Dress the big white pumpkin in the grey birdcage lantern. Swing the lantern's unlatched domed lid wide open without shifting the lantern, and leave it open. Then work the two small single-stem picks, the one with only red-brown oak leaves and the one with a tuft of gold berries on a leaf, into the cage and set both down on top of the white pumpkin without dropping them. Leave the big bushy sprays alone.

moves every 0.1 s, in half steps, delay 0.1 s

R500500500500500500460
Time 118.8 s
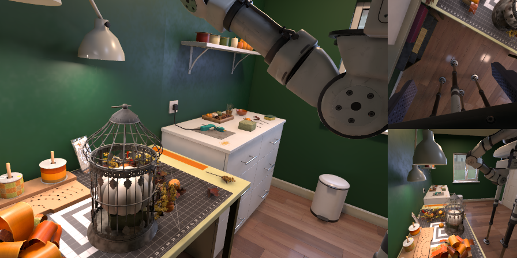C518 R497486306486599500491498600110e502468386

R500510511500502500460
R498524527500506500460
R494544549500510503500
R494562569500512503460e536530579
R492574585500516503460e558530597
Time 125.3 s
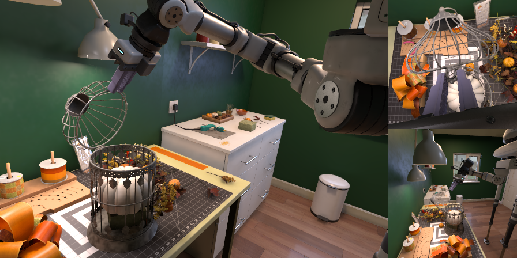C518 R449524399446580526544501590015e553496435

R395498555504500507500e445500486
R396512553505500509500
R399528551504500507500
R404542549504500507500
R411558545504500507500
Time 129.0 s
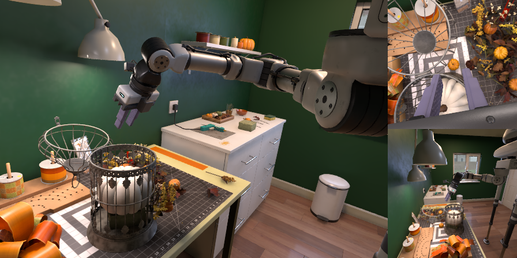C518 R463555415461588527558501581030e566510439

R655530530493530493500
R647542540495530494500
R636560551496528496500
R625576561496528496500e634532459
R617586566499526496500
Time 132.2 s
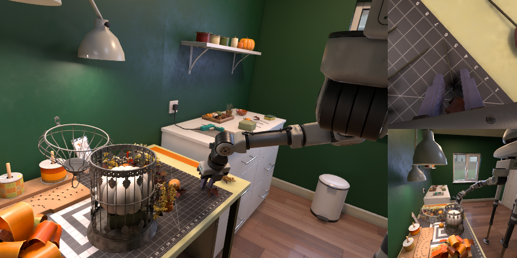C518 R523623458484592536591500541023e618543420

hold
hold
hold
hold
R503482503
R499456499500500497500
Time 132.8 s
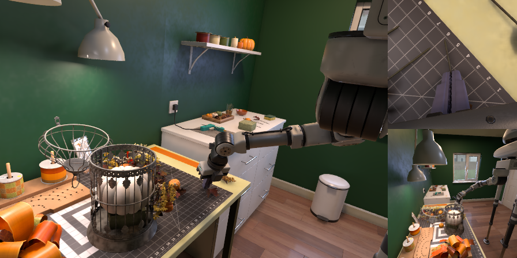C518 R523623458484592535591500541002e618542420

R483424485499496499500
R470404471497490497500
R448392450496484496500
R431386436495480494500
R423386427493478496500
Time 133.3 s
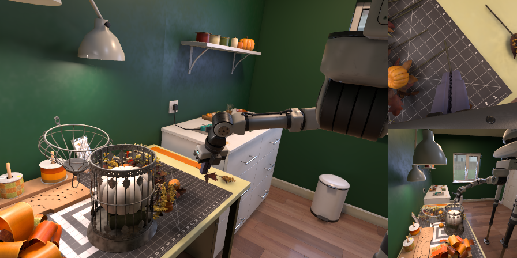C518 R514600450483593532587499549002e612529427

R423386427493476496500
R423386427493476496500
R422386425495476494500
R419394422495476494500
R415406418493478496500
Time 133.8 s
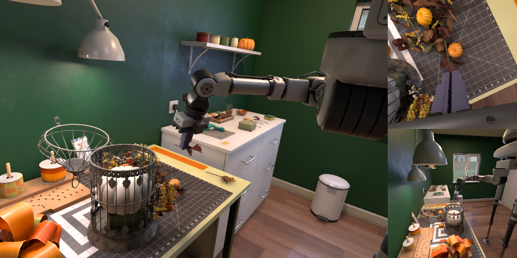C518 R494569430482595523574498567002e590514437

R409426412493478496500
R405448408493476496500e371468506
R403474405493476496500e367478496
R404490406494478497500e373486487
R414502414496482496500e387494482
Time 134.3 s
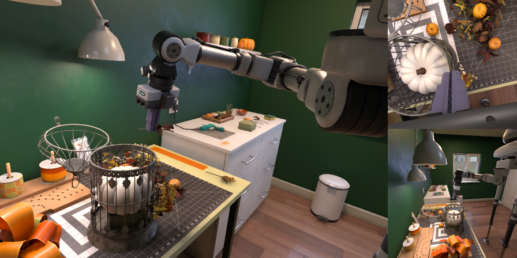C518 R470554405483598513558499582002e556507438

R427508428497484497500e406500479
R452522455497490500500
R478530479497494500500
R495522494
R499508499
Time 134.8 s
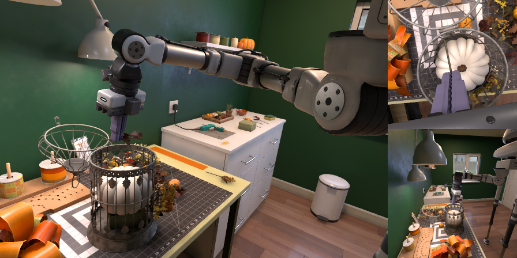C518 R456559392484598509549500587002e542509434

hold
hold
R500520503500504500500
R499542501500508500500
R497554503
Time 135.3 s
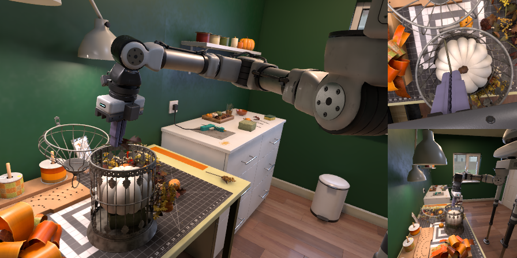C518 R456563392484598509551500586002e542511434

R497554503501504501500
R494554503503502503500e500520500
R491550503505500509500
R490542504509500516500
R489532505512500522500
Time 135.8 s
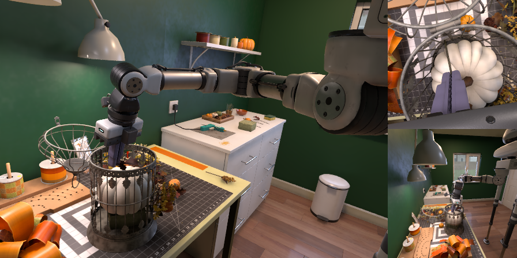C518 R454577393478597514553500585002e542518434

R487522507514500520500
R487514507509500516500
R491506505505500509500
hold
R500500500
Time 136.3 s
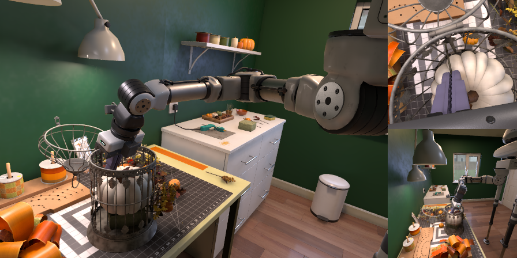C518 R451580394467592521553500585002e544520435

hold
R500500500500500500514
hold
hold
hold
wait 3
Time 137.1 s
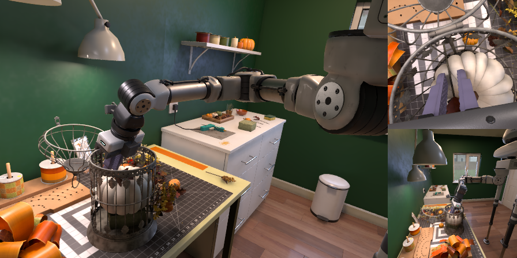C518 R451580394467592521553500585016e544520435

hold
R499496496
R496488493
R497476494
R499462499
R500436503
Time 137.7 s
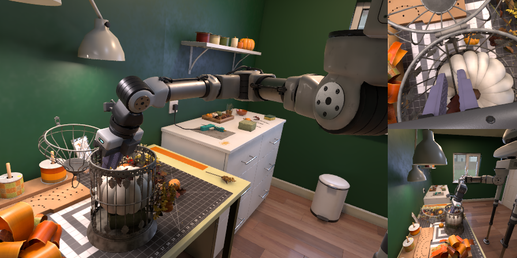C518 R451577393467592521553500585016e543518434

R503416506
R515406513e522444506
R533410527e542450510
R566446553500502500500e586476518
R598490575e631504523
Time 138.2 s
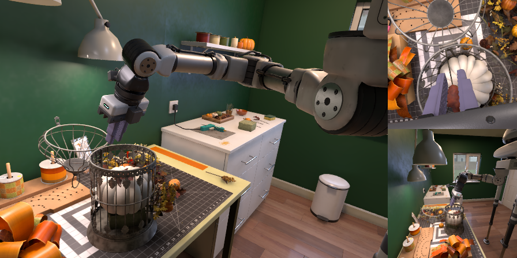C518 R456555397467592521553500585016e553507437

R615516587499502499500
R613522588499502499500
R612530587499504499500
R610536588
R608544588500502500500e640528459
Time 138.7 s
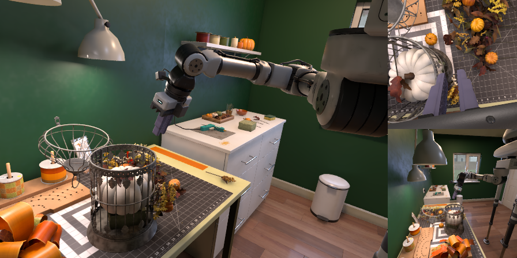C518 R486560421467592521555500583016e594515436

R605552588
R602554588500502500500
R600556589500504500500
R599558588
R601558587501502499500e570520443
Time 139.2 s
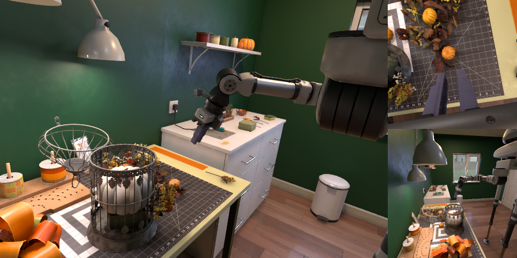C518 R513574445467592522557501582016e624524420

R602558588501502499500e561514445
R602558588
R599558588500502500500
R592558584e524508472
R564558566501502499500e506452503
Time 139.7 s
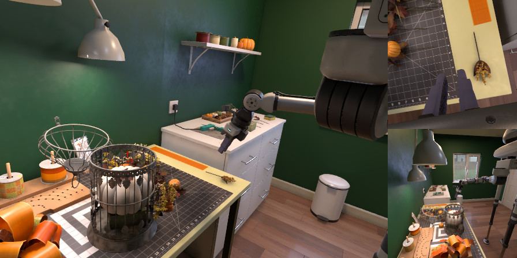C518 R540589468468592522558501581016e637528408

R534558548501502499500e479392536
R517552536
R506542527e461432537
R495532513e471476525
R494516505e490500510
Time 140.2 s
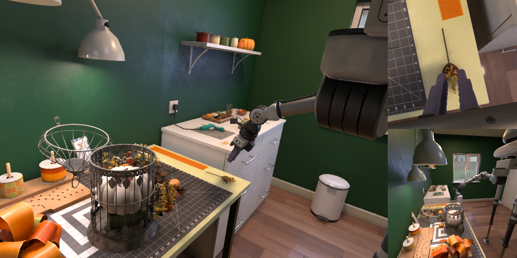C518 R546604479468592522558500581016e629509417

R497504500500502500500
hold
hold
R487520504500500500508
R473538509
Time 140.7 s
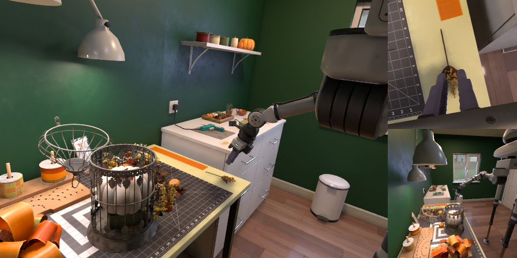C518 R546605479468592523559500581016e629511418

R461556512500502500500
R459562514
R466556513
R477544511e468528519
R486534508501502499500
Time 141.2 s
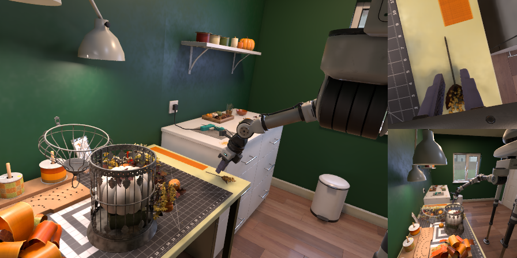C518 R536620482469592523560501580024e619522424

R490526507
R494516503
hold
R501502501
hold
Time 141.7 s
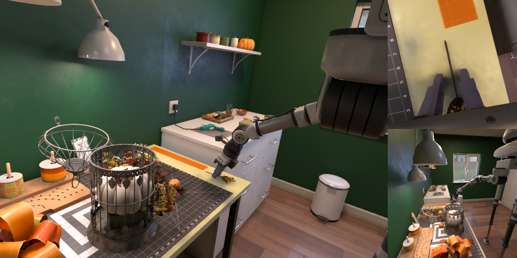C518 R534624483469592523561500579024e617524425

R501502501500500500476
R501506501
R501508501
hold
hold
hold
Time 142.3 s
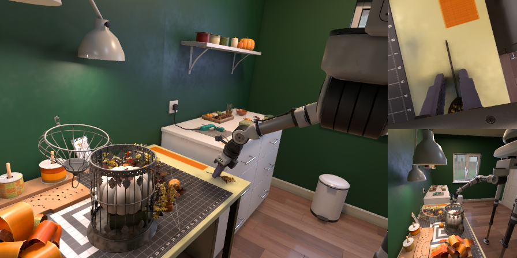C518 R534624482468592523560501580006e617524425

hold
hold
hold
R504484507
R500458503
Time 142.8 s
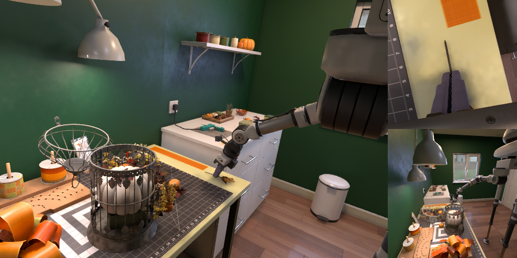C518 R534624483469592523561501580002e618524425

R482428481500498500500
R465410459499494499500e503434503
R443404436496492496500
R426404418496490493500
R418402410497490494500
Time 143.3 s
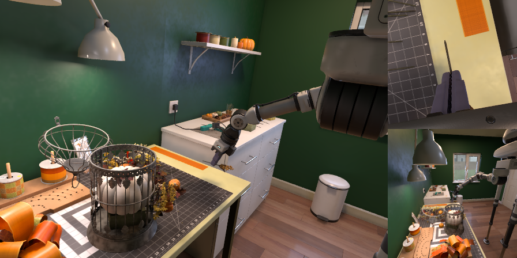C518 R525603473470593521557500582002e616508426

R417402408496490496500e459434514
R417404408495490494500e449434515
R415404410495490494500e440436515
R417404411497490494500e437440512
R418404410497488494500e430444511
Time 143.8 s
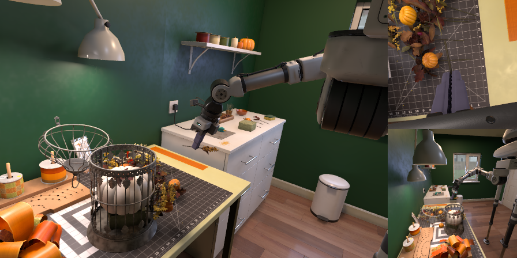C518 R503576449473595516549499587002e603490430

R414414405495488494500e427480519
R412424404495488494500e417492520
R410442401496488496500
R408458399497488494500e389508519
R408478399497490494500
